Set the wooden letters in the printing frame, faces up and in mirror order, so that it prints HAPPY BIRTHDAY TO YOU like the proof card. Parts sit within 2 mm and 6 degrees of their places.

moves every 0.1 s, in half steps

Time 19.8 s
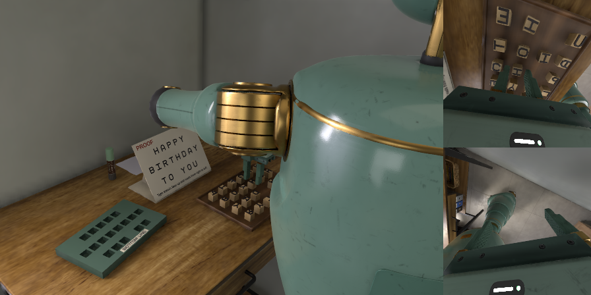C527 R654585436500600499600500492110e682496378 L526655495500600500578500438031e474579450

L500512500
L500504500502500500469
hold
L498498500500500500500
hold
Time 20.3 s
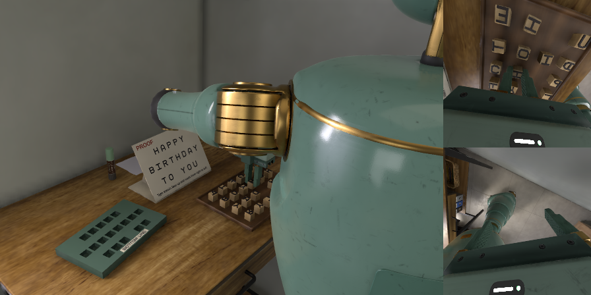C527 R654585436500600499600500492110e682496378 L526657495500600500578500438019e474580450

hold
L500500498
hold
hold
hold
L500478500
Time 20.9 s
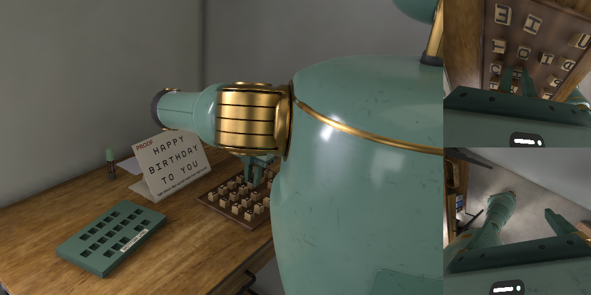C527 R654585436500600499600500492110e682496378 L526657495500600500578500438019e474580450

L498456500
L489450494
L475456485
L444460472498496500500
L416466463498494500500
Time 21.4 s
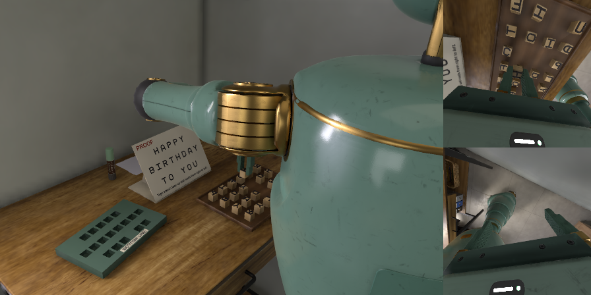C527 R654585436500600499600500492110e682496378 L518645491500600500579500439019e466573447

L397476455500494500500
L390486449500494500500
L390494447498494502500
L390498449498494502500
L390500449498494500500
